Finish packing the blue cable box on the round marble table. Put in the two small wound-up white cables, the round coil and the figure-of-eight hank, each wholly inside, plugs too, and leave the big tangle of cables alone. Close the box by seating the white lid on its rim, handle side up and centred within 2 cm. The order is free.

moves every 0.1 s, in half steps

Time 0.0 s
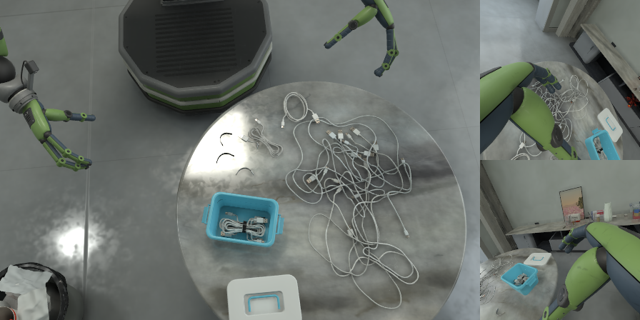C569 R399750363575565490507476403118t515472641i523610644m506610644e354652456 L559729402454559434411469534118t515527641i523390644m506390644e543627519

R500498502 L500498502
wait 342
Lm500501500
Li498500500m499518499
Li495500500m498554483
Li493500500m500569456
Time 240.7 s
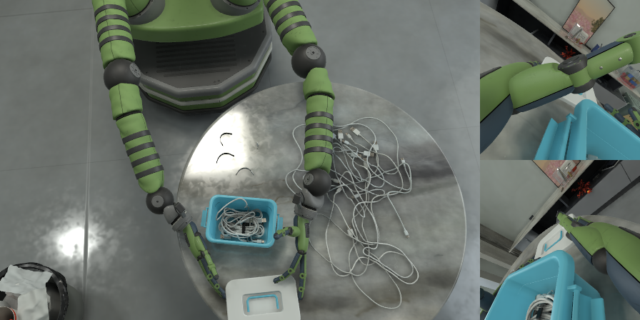C569 R486819308597522491488513402030t563622585i527662612m504673619e406784427 L507823303418542461455494589110t644480546i525391644m503320611e542793443

L496498504i500505501m507503503
R502498506m498499502 L494496502i498502500m503506507
R502494506 L492492502i496498499m499510512
R502484508 L492484504i494493498m497510512
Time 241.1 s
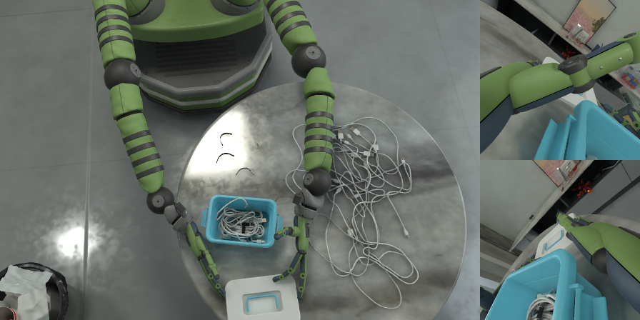C569 R486819308597523491488513402031t563622585i527662612m504675618e406784427 L508822303418542461455493589107t644480546i523393645m505323614e542793443

R500474510 L492476506i493489496m496509511
R500468512m499496504 L492470508i495488496m498509511
R500464512m502495505 L492464508i499492497m501509510
R502462510 L492464508i504502501m505509511
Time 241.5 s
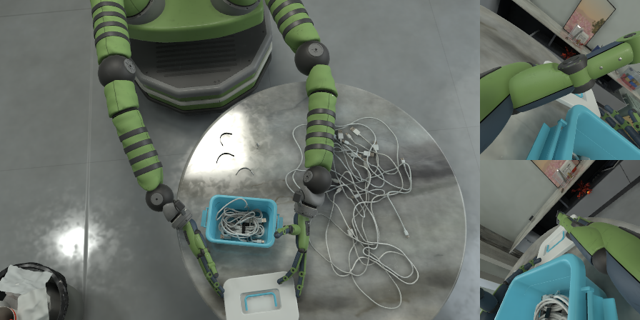C569 R486815309597523491487514402031t563622585i527662612m501675616e404778427 L507818303418542461454493589112t644480546i518381640m500327619e544791444

R502468510m503495506 L492468508i505507503m510509509
Rm504495506 Li504508503m513507507
Rm504494507 Lm513495493
Rm505493509 Lm510495493
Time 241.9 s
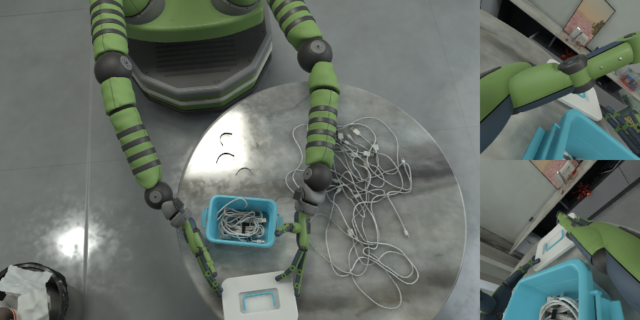C569 R485812309597523490487514402031t563622585i527662612m503676616e402774427 L507816303418542460454493588108t644480546i523389644m511325618e546788444

Rm504492509 Lm503495493
R502494508m503493508 Lm494495493
Rm503493508 Li500501501m486495493
Li500501500m486495493
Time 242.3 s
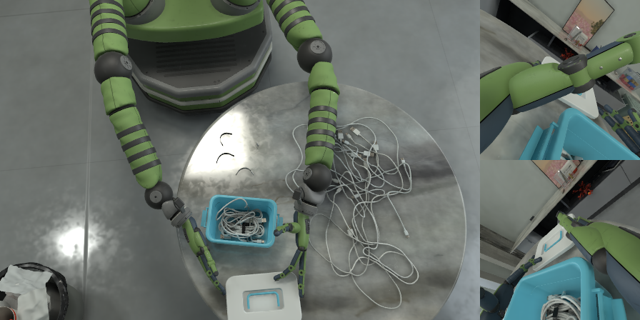C569 R486812310597522491488514402029t562622585i527662612m505671622e402774427 L507815304418542461454493589111t644480546i523389644m501318609e546788444

Rm502496504 Lm487496492
Rm501496503 Lm496499497
Lm507505507
R498496502m499500500 Lm514511517
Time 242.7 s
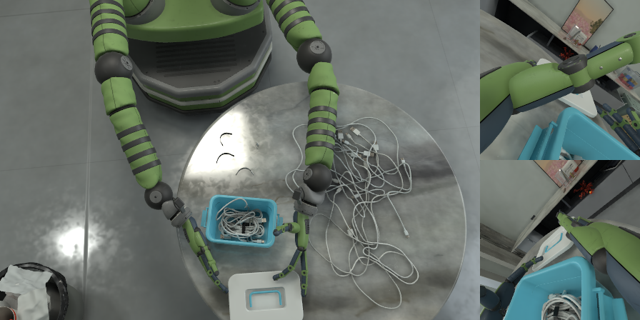C569 R486812310597522492488514402028t562622585i527662612m506668624e402774427 L507815304418542462455493589112t644480546i523390644m497317606e546788444

Rm500501499 L498496502m514512516
Rm500501499 Lm514513516
Rm501501500 Lm514514515
Rm501499501 Lm510514514
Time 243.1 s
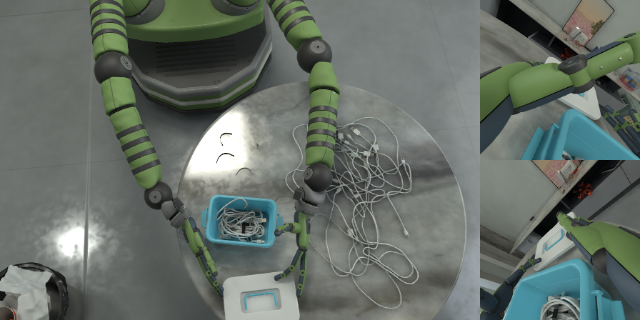C569 R485812309597523491487514402032t562622585i527662612m503677615e402774427 L507815303418542461454493589107t644480546i523390644m512326618e546788444

Li500499500m502514514
Rm502494507 Li499498500m493513513
Lm486510510
Lm486506506
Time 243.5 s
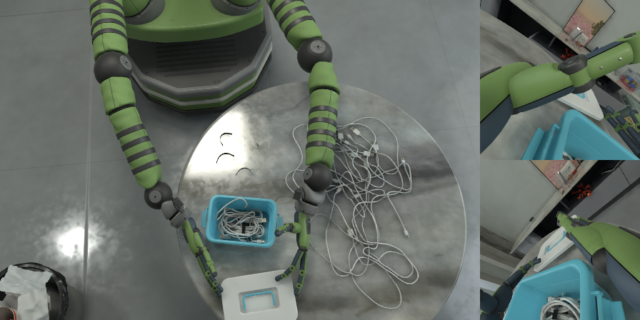C569 R485812309597523490487514402032t562622585i527662612m503678614e402773427 L508815303418542460454493588106t644480546i523388644m499331624e546788444

Rm503492510 Li500501500m489501501
Rm503492509 Lm500497497
Rm502493508 Lm513495495
Lm514496495
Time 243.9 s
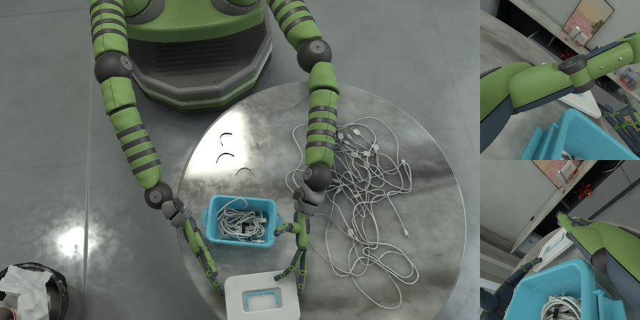C569 R486812309597523491487514402030t562622585i527662612m505673620e402774427 L507815304418542461454493589109t644480546i523389644m499323614e546788444

Rm501495505 Lm514500499
Lm514506506
Lm513512513
Lm509509511
